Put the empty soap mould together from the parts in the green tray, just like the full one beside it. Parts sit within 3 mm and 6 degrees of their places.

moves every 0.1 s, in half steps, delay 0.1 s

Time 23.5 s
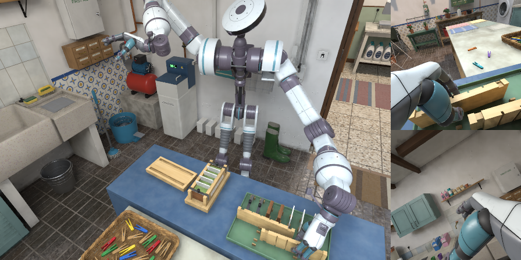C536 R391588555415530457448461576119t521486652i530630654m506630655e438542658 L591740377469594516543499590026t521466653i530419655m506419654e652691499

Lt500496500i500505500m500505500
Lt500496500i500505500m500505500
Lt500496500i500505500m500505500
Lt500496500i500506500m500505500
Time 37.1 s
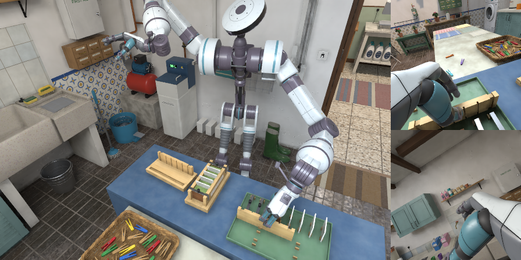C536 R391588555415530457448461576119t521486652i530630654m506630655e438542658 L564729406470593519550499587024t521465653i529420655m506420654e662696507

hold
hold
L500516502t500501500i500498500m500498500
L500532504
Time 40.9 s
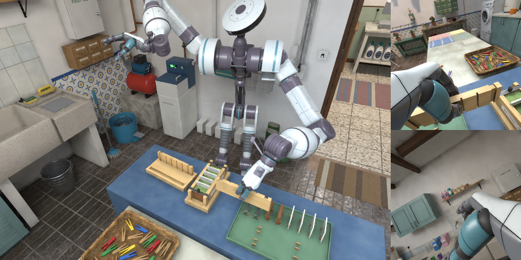C536 R391588555415530457448461576119t521486652i530630654m506630655e438542658 L538708424471594518551499586010t521459653i529429655m506427654e655694502

L407500564500502500500
L409498564
L409498564500502500500
L409500564498504500500e440512491
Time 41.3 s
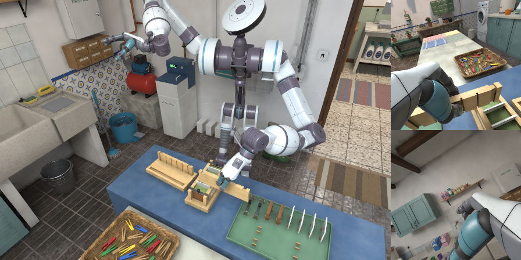C536 R391588555415530457448461576119t521486652i530630654m506630655e438542658 L519708437471594519551499586010t521459653i529429655m506427654e644698501

L407500564e437510492
L407500566500502498500
L407498564
L409498564500502500500
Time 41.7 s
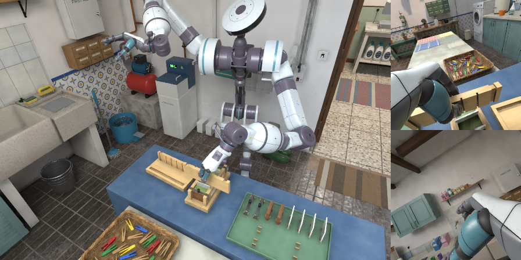C536 R392588555415530457448461576119t521486652i530630654m506630655e438542658 L499708450472594519553499585010t521459653i529429655m506427654e630701500

L409500564498504500500
L409498564
L409500566e422502504
L409498566500502500500
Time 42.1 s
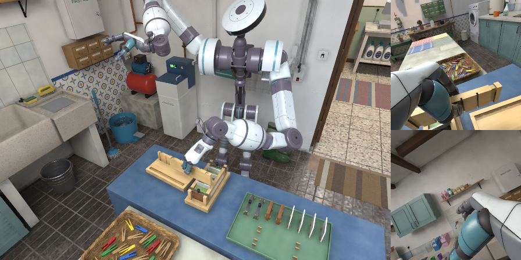C536 R391588555415530457448461576119t521486652i530630654m506630655e438542658 L480708463473594518554499584010t521459653i529429655m506427654e614703500

L409498564
L407498564500502500500
L411502561498502498500
L417508559e428496517
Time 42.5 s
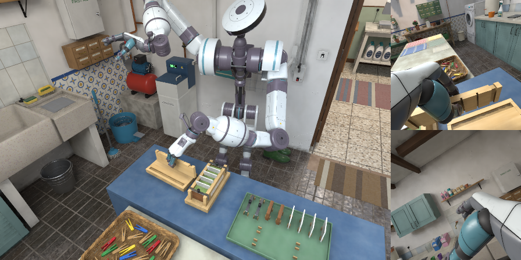C536 R391588555415530457448461576119t521486652i530630654m506630655e438542658 L460708477473595519556499583010t521459653i529429655m506427654e597704502

L431522549498502500500e444502519
L452538534e466512520
L472552522e486520520
L487552510
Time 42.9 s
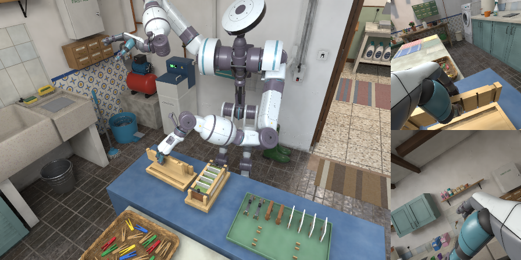C536 R391589555415530457448461576119t521486652i530630654m506630655e438542658 L447714486474595518556499583010t521459653i529429655m506427654e585704506

L496550502
L502550500
L502548500t504478493
L502542500
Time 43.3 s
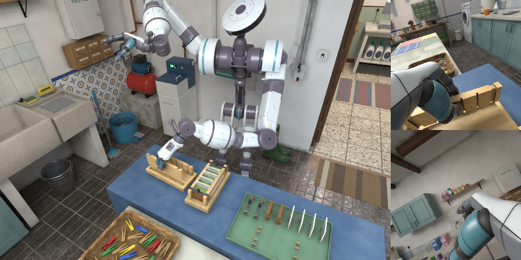C536 R391588555415530457448461576119t521486652i530630654m506630655e438542658 L446725486474595518556500583010t521459653i529429655m506427654e585709510

L500530500
L500514500
hold
hold
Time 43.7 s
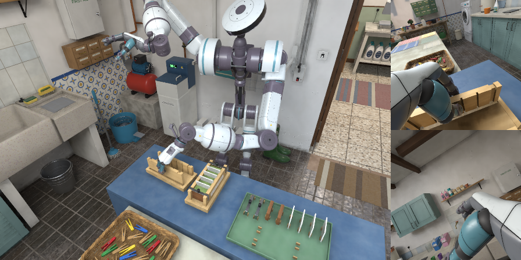C536 R391588555415530457448461576119t521486652i530630654m506630655e438542658 L446730486474595518556500583010t522459653i529428655m506427654e586711512

hold
L500504502
L500506502498500498500
L500508502
L498504502
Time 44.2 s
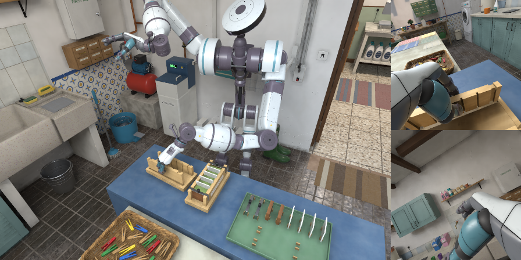C536 R391588555415530457448461576119t521486652i530630654m506630655e438542658 L446731487474595518556500583010t522459653i529428655m506427654e586712512

L500506500
L500504500
L500506500
L500506500
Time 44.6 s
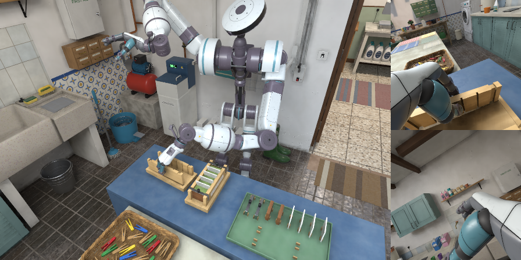C536 R391588555415530457448461576119t521486652i530630654m506630655e438542658 L446732487475595517556500583010t522459653i529428655m506427654e586712512

L500504500
hold
hold
L498502502
L496504502
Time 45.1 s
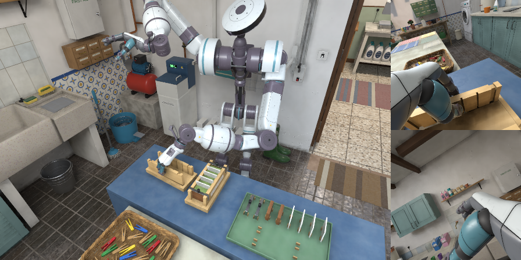C536 R391588555415530457448461576119t521486652i530630654m506630655e438542658 L446733487474595517556500583010t522459653i529428655m506427654e586712513

L498506502502500502500
L502506500502500504500
L504508500502500504500
L502506500502500504500
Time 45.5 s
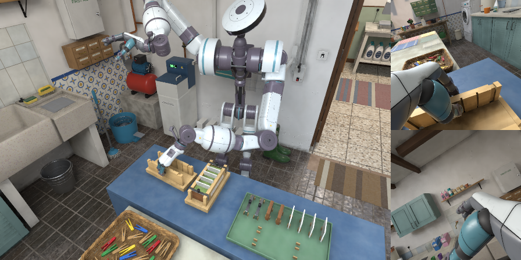C536 R391588555415530457448461576119t521486652i530630654m506630655e438542658 L446735487473595518556500583010t522459653i529428655m506427654e587713513

L502504498e508500497
L502504498502500502500e506498497
L502504498e504500500
L502504500e504502501
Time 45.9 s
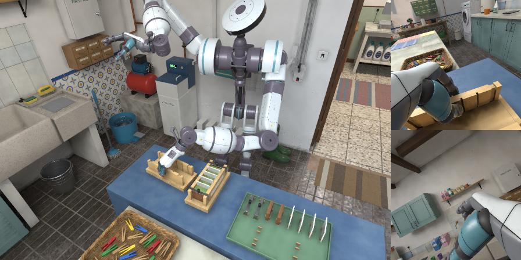C536 R391588555415530457448461576119t521486652i530630654m506630655e438542658 L446736487472594520556500583010t522459653i529428655m506427654e588714513

L500504500
hold
hold
hold
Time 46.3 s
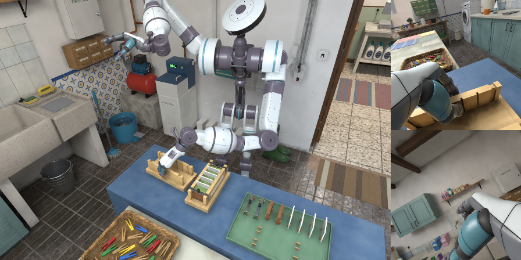C536 R392588555415530457448461576119t521486652i530630654m506630655e438542658 L446736487471594520556500583010t522459653i529429655m506428654e588714514

L500504500t501489497i500507498m500504499
Lt500499500i500501500m500501500
Lt500501500i500499500m500499500
hold
Lt500500499i500499500m500499500
Lt500501500i500499500m500499500
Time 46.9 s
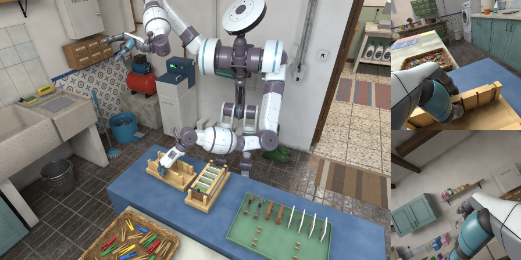C536 R391588555415530457448461576119t521486652i530630654m506630655e438542658 L446737487471594520556500583014t522461653i530427655m506426655e588714514

Lt500504500i500495500m500494500
Lt500505500i500493499
Lt500504500i500494500
Lt500501500i500497500
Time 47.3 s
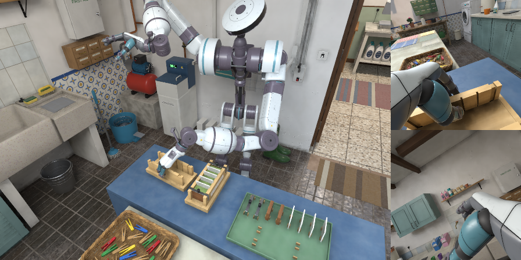C536 R391588555415530457448461576119t521486652i530630654m506630655e438542658 L446737487471594520556500583023t522465653i530421654m506421655e588714514

L500490500t500499500
L500472500
L500446500m499500500
L502426500
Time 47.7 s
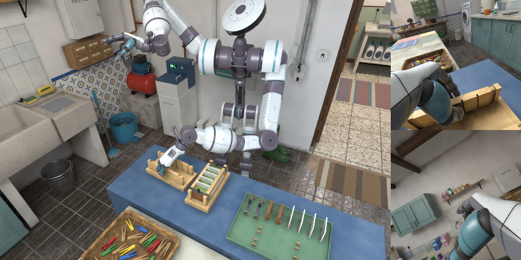C536 R391588555415530457448461576119t521486652i530630654m506630655e438542658 L446733487471594520556500583024t522465653i530420655m506420655e588713513

L513416494498504500500e500468470
L532420484494510499500e521464459
L559442471490518497500
L584470460487526496500
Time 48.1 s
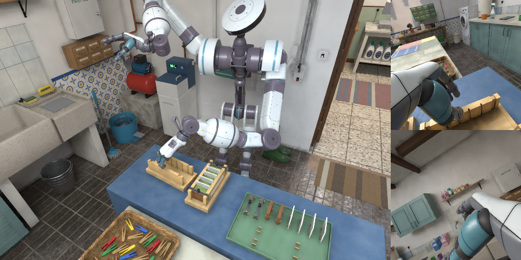C536 R391588555415530457448461576119t521486652i530630654m506630655e438542658 L451716485472594518560502580024t522465653i530420655m505420655e589707507

L599492452485530496500
L601498449485532496500
L601500449485532496500e607472473
L601500449483532496500e608466475
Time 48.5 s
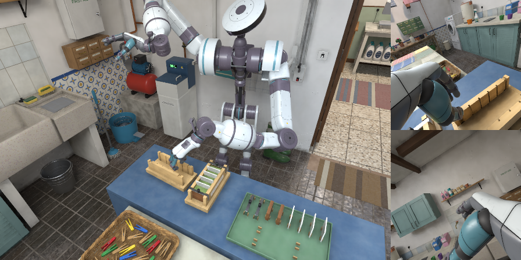C536 R392588554415530457448461576119t521486652i530630654m506630655e438542658 L471714475479597512576508565024t522465653i530420655m505420655e607703501

L603502449483532496500
L603504451485532496500
L603502449485532496500
L601502449485532496500
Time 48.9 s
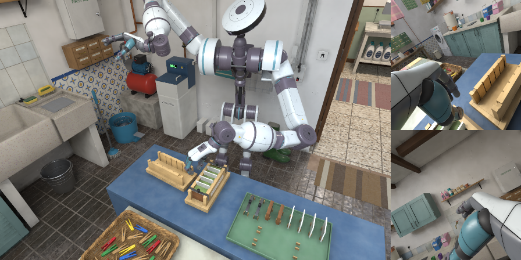C536 R391588555415530457448461576119t521486652i530630654m506630655e438542658 L492714465483599504589513544024t522465653i530420655m505420655e629697497

L601500451483532496500
L603500451483532496500
L603502449485532496500
L603502449485532496500
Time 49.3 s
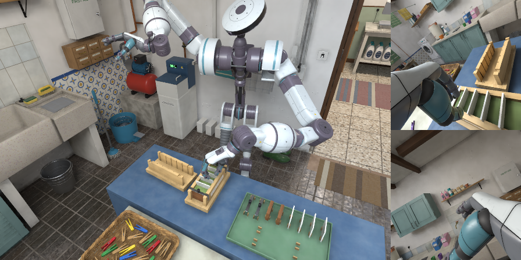C536 R391588555415530457448461576119t521486652i530630654m506630655e438542658 L513714455486599495597515521024t522465653i530420655m505420655e648690497

L603502449485532494500
L603502451483530494500
L601502451483530496500
L603504451485532496500e556470513
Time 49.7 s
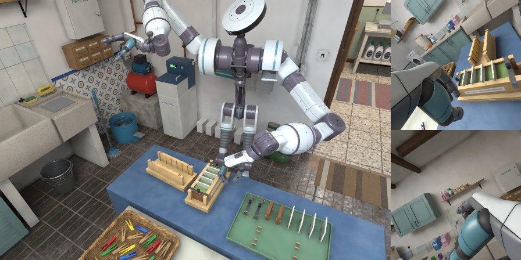C536 R391588555415530457448461576119t521486652i530630654m506630655e438542658 L531714446487598487599513500024t522465653i530420655m505420655e663684500

L603502449485532494500
L603500449483530494500
L601504451483530494500
L601504451483532494500
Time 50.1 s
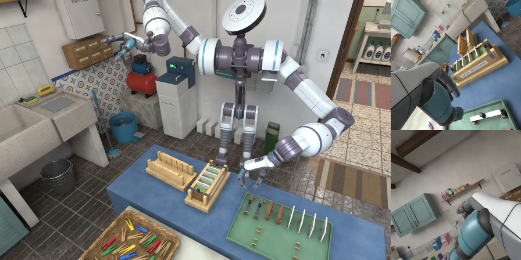C536 R391588555415530457448461576119t521486652i530630654m506630655e438542658 L556715434486596477596508473024t522465653i530420655m505420655e673679503

L593512454485528496500
L580530462487524496500
L557552473491518495500e511502509
L530564484e503510506
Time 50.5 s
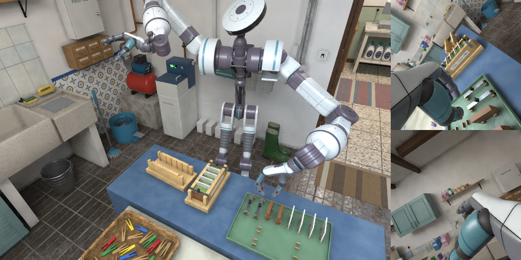C536 R392588555415530457448461576119t521486652i530630654m506630655e438542658 L574719426483594470589502454024t522465653i530420655m505420655e679677506

L511564493e497516506
L502554498
L500532498
L500518502
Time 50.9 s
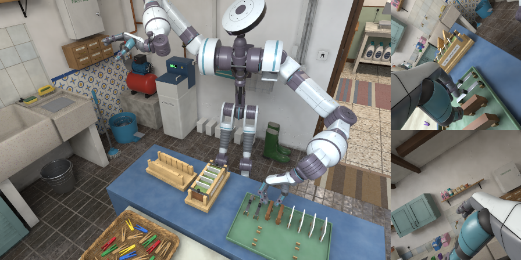C536 R391588555415530457448461576119t521486652i530630654m506630655e438542658 L576731424483594470588501453024t522465653i530420655m505420655e679679507

hold
hold
hold
L498516500500502500500t500498500i500502500m500502500
L498530500500504498500t500497499i500503499m500502499
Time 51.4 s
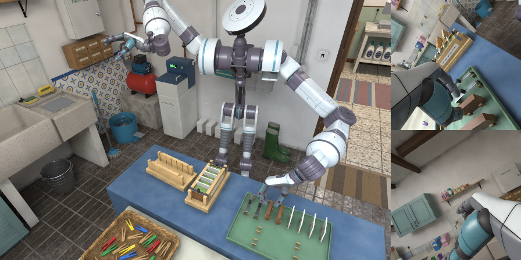C536 R391588555415530457448461576119t521486652i530630654m506630655e438542658 L576732424483594470588500453024t522465653i530420655m505420655e679680508

L498536502t499500500i500501500m500501500
L500530500t500499500i500501500m500501500
L500528500t500495499i500504499m500502499
L500524500t500501501i500501500m501500500
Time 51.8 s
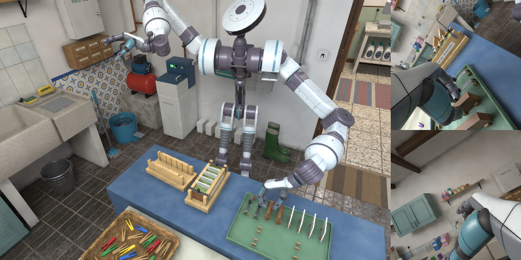C536 R391588555415530457448461576119t521486652i530630654m506630655e438542658 L576738424484594470587500451021t521463653i530421654m505422654e678683508

L500514500t500501500
Lt500498500i500501500m500501500
Lt500500501i500499500m500499500
hold
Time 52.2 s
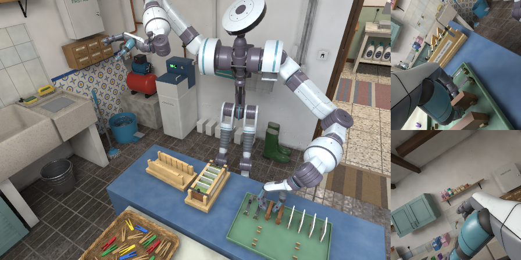C536 R391588555415530457448461576119t521486652i530630654m506630655e438542658 L576741424484594470587500451019t521462653i530423654m506422654e677684508

Lt500502500
Lt500498500i500500501m500501501
Lt500494499i500504500m500504500
Lt500495500m500505500
